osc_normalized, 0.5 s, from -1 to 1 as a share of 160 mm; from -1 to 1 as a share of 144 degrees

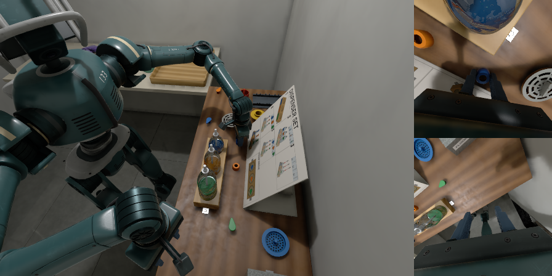R 500 -238 1104, 0 1 -100, -8 -100 -1, 52. L 493 309 877, 0 0 -100, -56 83 0, 30. Base. Camera 661 -300 1624, -31 57 -76, 90 43 -5

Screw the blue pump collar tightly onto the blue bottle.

[0.000, 0.000, 0.000, 0.000, 0.000, 0.000, 0.05, -0.134, -0.147, 0.669, 0.000, -0.003, 0.190, 0.54, 0.000, 0.000, 0.000]
